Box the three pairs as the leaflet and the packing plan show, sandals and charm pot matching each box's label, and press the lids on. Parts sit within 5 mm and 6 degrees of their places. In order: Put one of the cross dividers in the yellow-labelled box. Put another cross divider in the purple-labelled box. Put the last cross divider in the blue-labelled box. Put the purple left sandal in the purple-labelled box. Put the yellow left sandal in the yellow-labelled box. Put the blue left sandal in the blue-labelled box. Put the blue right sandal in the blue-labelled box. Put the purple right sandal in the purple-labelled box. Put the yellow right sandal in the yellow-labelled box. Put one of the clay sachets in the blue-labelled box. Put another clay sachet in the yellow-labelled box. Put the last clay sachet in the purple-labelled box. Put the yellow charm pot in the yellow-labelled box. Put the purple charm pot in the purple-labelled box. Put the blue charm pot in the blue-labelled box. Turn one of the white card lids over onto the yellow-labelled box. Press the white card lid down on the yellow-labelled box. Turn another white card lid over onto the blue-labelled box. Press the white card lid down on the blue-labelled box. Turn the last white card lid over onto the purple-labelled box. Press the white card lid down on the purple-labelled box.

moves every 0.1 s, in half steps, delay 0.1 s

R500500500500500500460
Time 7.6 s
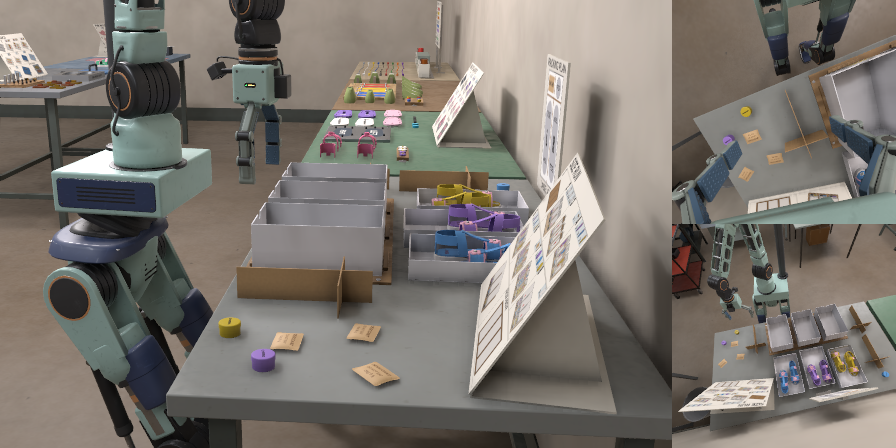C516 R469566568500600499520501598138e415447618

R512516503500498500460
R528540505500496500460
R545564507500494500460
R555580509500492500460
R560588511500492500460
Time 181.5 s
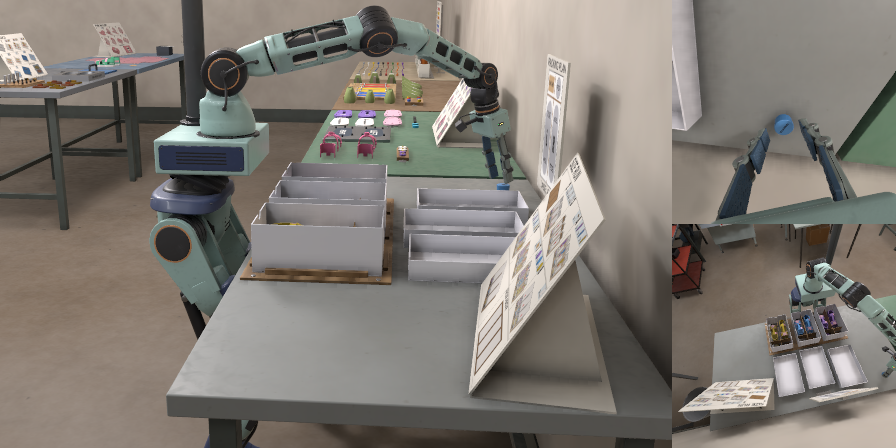C516 R615611768528595513458500591054e524515717

R511532505
R506520502
R502506501
hold
R500500500500500500478
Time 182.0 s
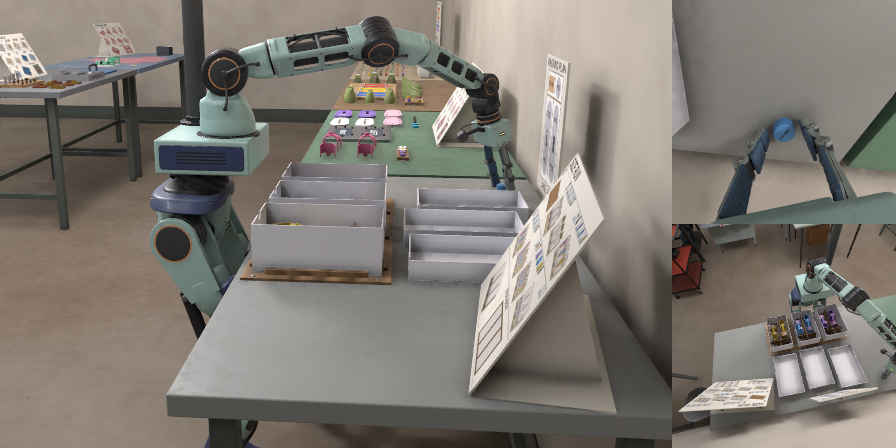C516 R617617769529595513458500591054e525521719

hold
hold
hold
hold
hold
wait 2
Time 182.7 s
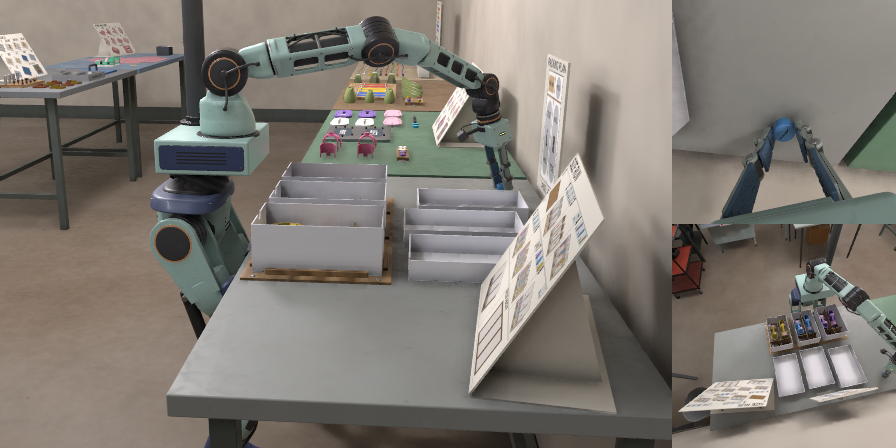C516 R617617769529595513458500591034e525521719

R499466497
R491432490
R469416464497500503500
R446424435493502506500
R433430421493502508500
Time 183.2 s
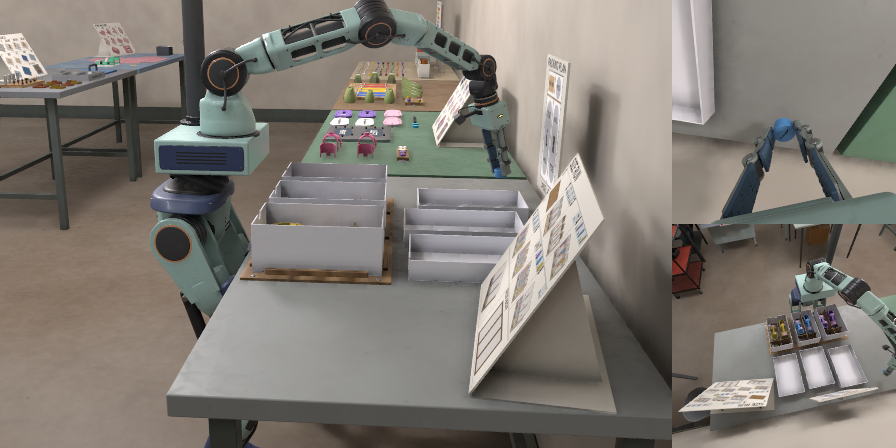C516 R612603764528595512458501591034e523509714

R425434414493500508500
R424442411493500508500
R424452411492502510500e447428444
R421458408492502510500e443436444
R419466407494500510500
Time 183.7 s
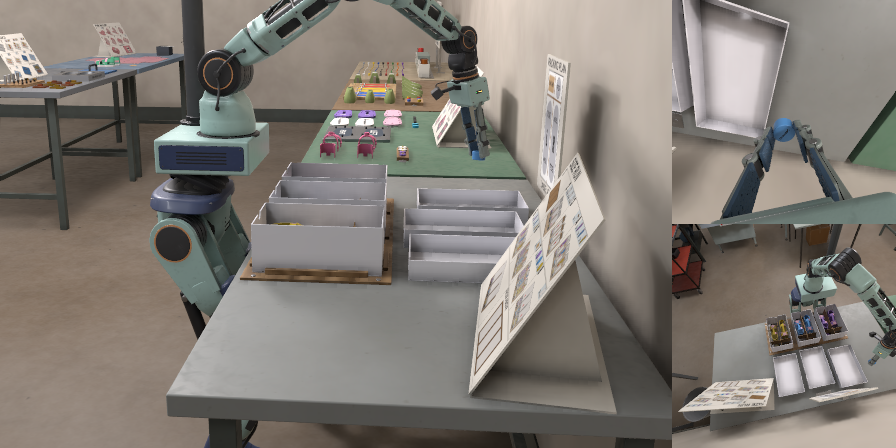C516 R592587740523597505459505591034e509483698

R416476403494500510500
R418484404495500511500
R418492404496500509500
R415498401496500509500
R414502403498500510500e439470460
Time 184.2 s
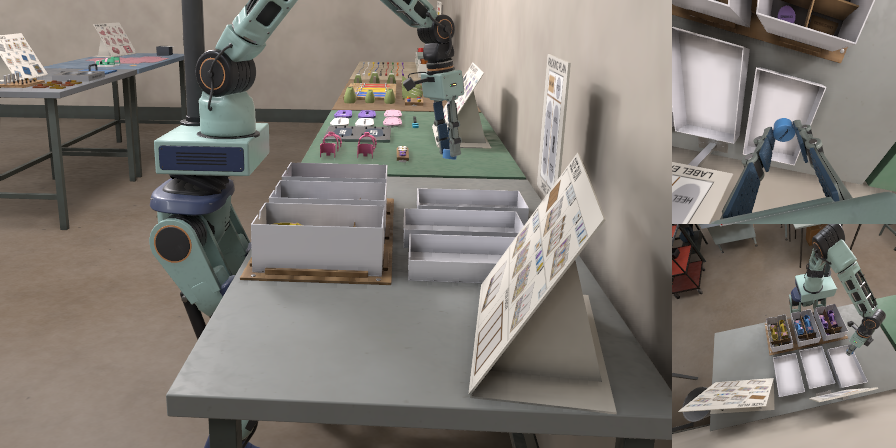C516 R568582713516599500459507591034e490468686

R417504406498500510500e440476461
R417506402498500510500
R418508404498500510500
R419510407501500509500
R417512406501500509500
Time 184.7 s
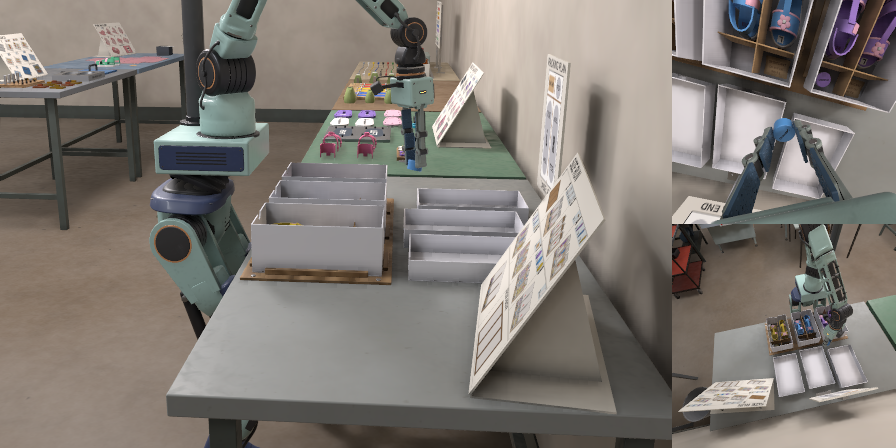C516 R545584687508600499458504591034e473460677

R415512401501500509500
R418514404501500509500
R431512420501500509500
R447510440e471502480
R470506466498500504500
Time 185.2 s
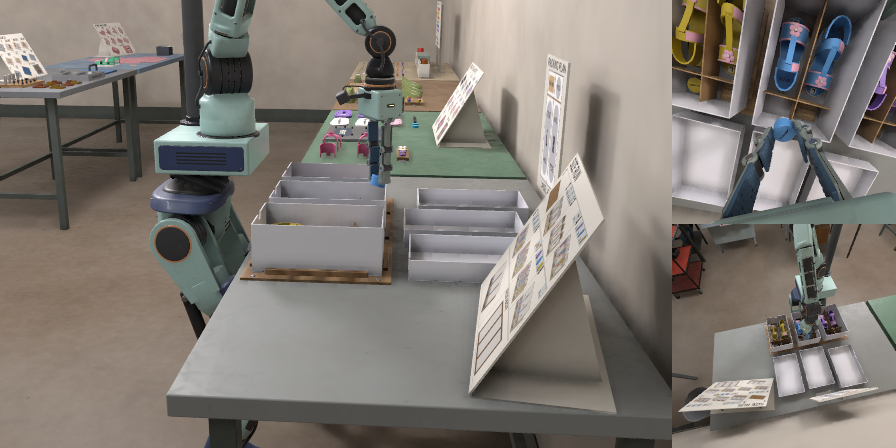C516 R524587663501600501458500591034e459458670

hold
hold
hold
R499508497
R500520496
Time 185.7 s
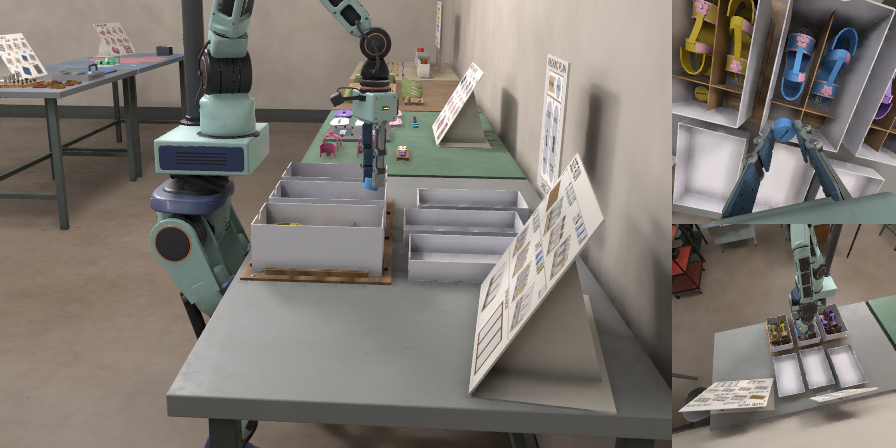C516 R521588660500600500458500591034e457458669

R501536498
R500550500
R500556500
R500558500
R500558500
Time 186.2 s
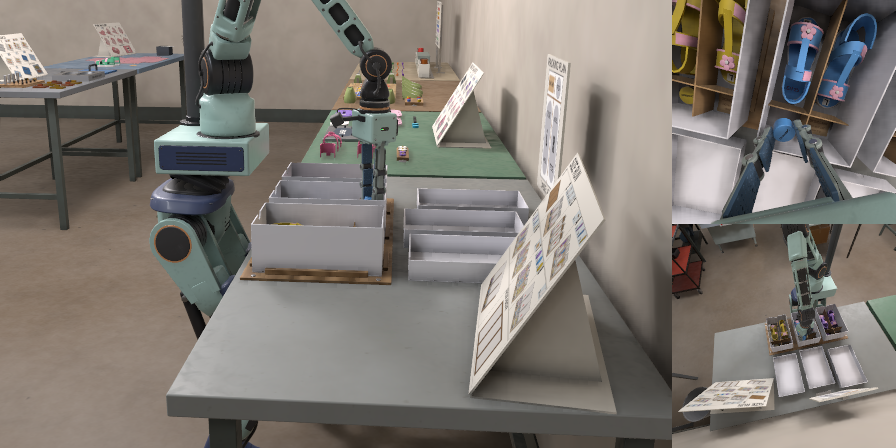C516 R521600659500600501458500591034e463463664

R500558500
R500556500
R498550499
R500528500497500501500
R500508500
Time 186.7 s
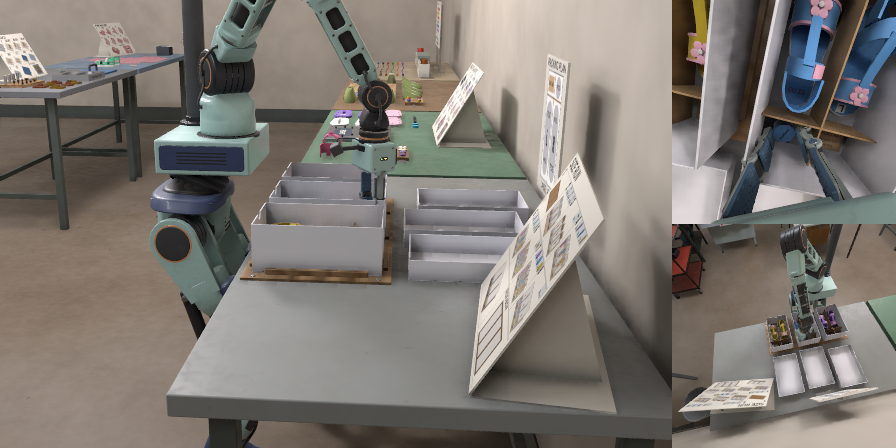C516 R521615659500600501458499591035e473471658

R502502501500500500500
hold
hold
R500502500500500500504
hold
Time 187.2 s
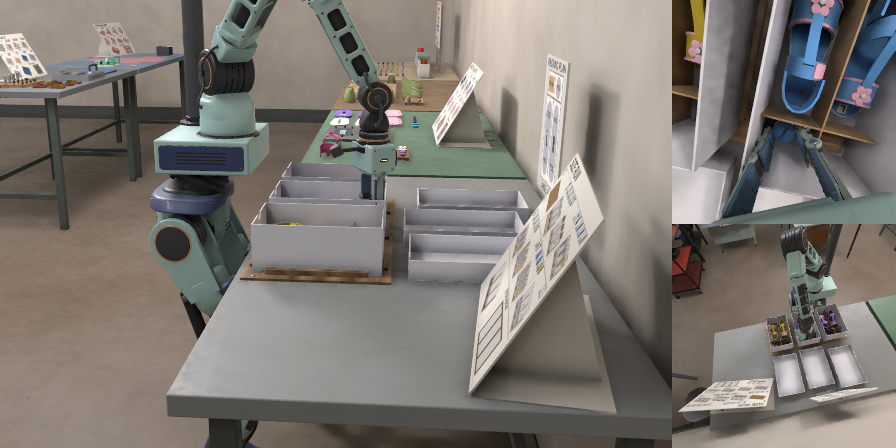C516 R521615660500600500458500591035e474471659

hold
hold
R500470500
R500440500e457470511
R500426500
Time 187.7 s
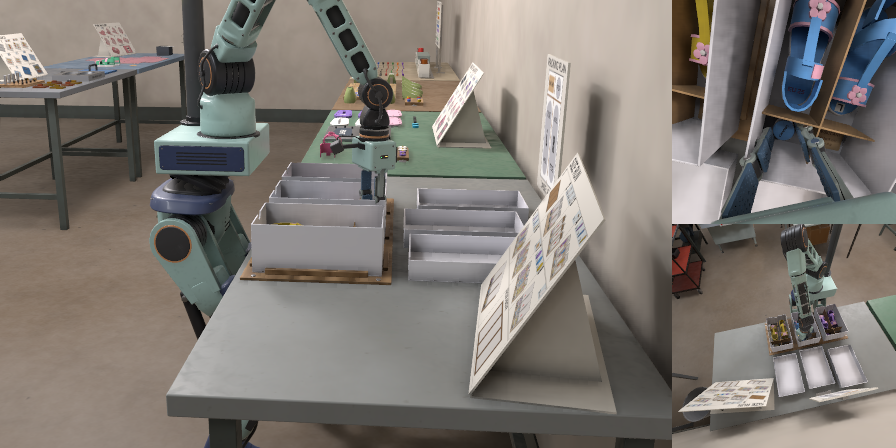C516 R521611659500600500458500591039e472470659

R500428500
R502428501
R502430496502502501500
R513438473502510501500
R527456444500520500491
